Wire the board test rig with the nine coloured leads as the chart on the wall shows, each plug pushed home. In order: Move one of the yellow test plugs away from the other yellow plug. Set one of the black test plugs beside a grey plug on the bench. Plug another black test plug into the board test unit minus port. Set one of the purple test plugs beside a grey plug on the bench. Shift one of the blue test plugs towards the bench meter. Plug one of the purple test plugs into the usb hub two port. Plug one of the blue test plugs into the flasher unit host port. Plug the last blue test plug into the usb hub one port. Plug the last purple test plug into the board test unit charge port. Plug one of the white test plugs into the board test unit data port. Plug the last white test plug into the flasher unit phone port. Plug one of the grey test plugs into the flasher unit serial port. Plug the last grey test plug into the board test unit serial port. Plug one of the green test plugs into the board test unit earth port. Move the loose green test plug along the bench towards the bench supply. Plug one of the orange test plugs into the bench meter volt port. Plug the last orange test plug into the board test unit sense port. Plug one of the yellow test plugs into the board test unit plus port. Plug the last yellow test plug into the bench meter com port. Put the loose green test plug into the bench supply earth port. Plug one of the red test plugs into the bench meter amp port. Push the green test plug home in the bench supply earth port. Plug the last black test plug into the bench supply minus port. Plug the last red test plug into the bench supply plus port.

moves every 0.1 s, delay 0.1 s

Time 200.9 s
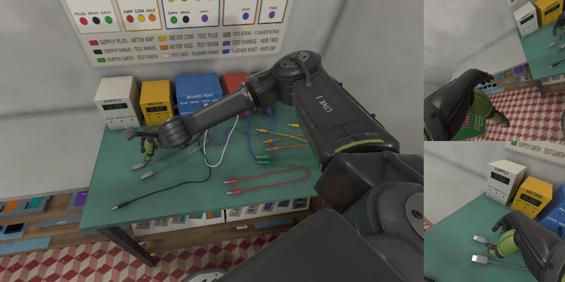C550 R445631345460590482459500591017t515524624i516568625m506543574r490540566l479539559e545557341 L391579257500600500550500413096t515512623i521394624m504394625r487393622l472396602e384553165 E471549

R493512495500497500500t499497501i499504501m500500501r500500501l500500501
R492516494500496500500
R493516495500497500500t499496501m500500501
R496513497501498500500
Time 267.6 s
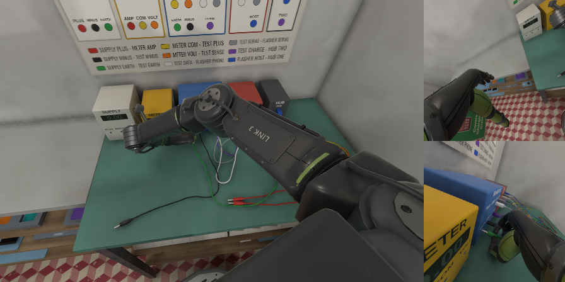C550 R479638374525585546591463519000t518536606i519555607m507545563r490543556l478542551e506568328 L391579258500600500550500413096t515512623i521394624m504394625r487393622l472396602e384553166 E471550

Rt504519488i504482487
R502498499
R502497496t504520488i504481487
R503498493t503518489i504482488r500500499
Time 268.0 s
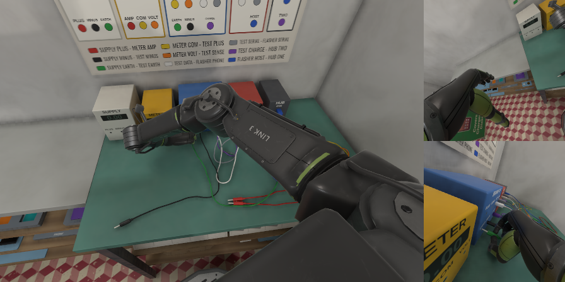C550 R480638373525585547591463519000t519537605i519555607m507545563r490543556l478542551e506568328 L391579257500600500550500413096t515512623i521394624m504394625r487393622l472396602e384553166 E471550

R503499492t502514492i503486491m500500499l500501499
Rt501510495i502490494r500501498
R501499499t501509496i502491495r500501499
R501499501
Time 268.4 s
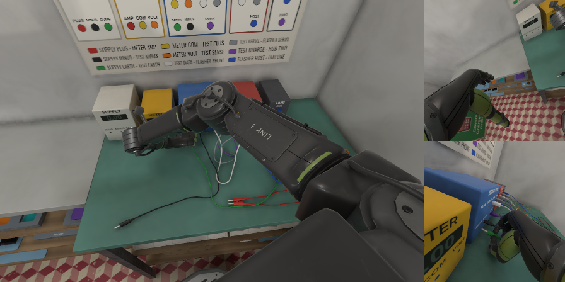C550 R480637371525585547591463518000t519536606i520555608m507545562r490544555l478542550e507567329 L391579257500600500550500413096t515512623i521394624m504394625r487393622l472396602e384553166 E471549

Rm500500501r500500501l501499501
hold
hold
hold
hold
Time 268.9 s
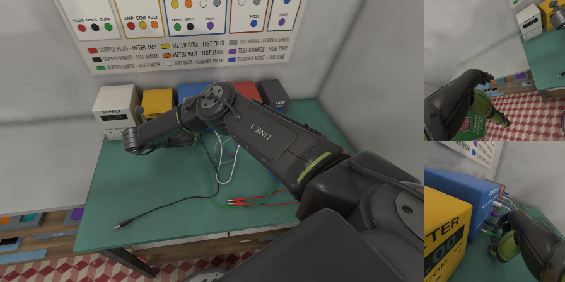C550 R480638371525585546591463518000t519536606i520555608m507545563r490544556l478542551e507567328 L391579257500600500550500413096t515512623i521394624m504394625r487393622l472396602e384553166 E471549

R502501498
R502503497499499500500
R502503500
R501500503
hold
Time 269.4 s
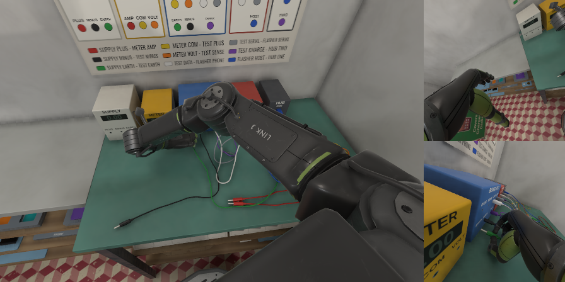C550 R480639371525585546591463520000t519536606i520555608m507545563r490544556l478542551e507568328 L391579257500600500550500413096t515512623i521394624m504394625r487393622l472396602e384553166 E471549

hold
hold
R502499498498503500500
R502499497496505500500
